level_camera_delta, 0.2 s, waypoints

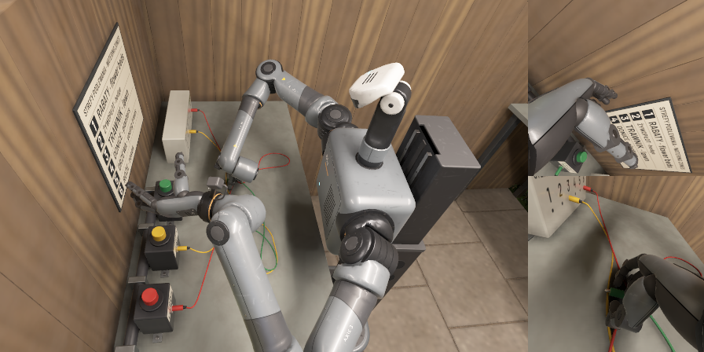R -74 930 816, -34 94 0, 18 6 98, 13, tips 17 26 108, 26 67 109, 6 44 74, -13 40 67. L -199 516 469, -53 -8 84, 79 -39 47, 96, tips 17 13 122, 29 -106 123, 6 -107 125, -18 -107 121. Base. Camera 931, 5 73 68, 100 -6 0

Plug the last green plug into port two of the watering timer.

R500499500500500500501t500500500i500499500m500500500r500499499 L500500500 B500500500
